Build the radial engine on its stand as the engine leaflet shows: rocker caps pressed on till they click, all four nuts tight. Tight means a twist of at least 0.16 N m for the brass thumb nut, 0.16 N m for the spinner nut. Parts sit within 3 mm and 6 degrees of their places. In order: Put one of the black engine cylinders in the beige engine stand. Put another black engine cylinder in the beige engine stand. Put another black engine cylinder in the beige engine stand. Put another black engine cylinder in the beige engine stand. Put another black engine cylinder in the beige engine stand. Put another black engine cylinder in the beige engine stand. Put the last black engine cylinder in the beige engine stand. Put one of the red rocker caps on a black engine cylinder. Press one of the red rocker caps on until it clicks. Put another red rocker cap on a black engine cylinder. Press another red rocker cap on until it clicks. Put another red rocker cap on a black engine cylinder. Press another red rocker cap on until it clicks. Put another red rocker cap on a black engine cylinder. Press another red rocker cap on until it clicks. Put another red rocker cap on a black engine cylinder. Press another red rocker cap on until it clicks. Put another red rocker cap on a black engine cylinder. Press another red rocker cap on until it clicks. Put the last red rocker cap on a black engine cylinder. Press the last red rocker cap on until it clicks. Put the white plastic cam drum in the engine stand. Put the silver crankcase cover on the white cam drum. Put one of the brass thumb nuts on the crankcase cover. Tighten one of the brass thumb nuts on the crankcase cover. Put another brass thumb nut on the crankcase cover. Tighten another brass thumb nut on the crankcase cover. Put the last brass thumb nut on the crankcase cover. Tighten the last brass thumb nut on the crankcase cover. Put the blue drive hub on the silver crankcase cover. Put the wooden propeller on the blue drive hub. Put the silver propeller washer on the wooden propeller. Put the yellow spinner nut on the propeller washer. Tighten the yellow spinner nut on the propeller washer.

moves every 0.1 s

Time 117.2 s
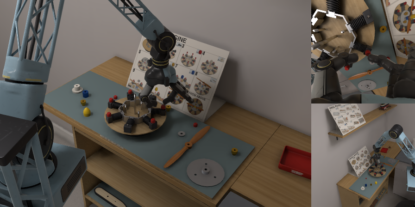C536 R505714537500600500593500538023t500476658i530623658m500522660r470619662e434563499

R496505499i500501499r500506495
R499508499
R500509499
R499508500
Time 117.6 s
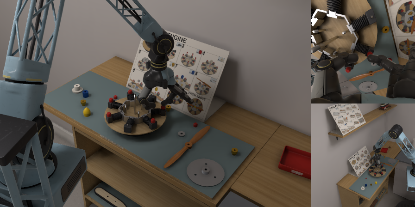C536 R505717537500600500593500538022t500476658i530624657m500521658r470624658e435563499

R499509500
R499508499m500502503
Rm500503505
R498501499m500503506
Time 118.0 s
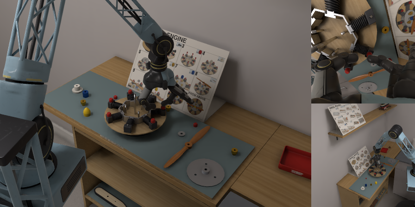C536 R505717537501600501593499538021t500476658i530624657m500520656r470624657e435563500

R498496499
R501491500m500503506
R505488501m500503504
R510487504m500501500
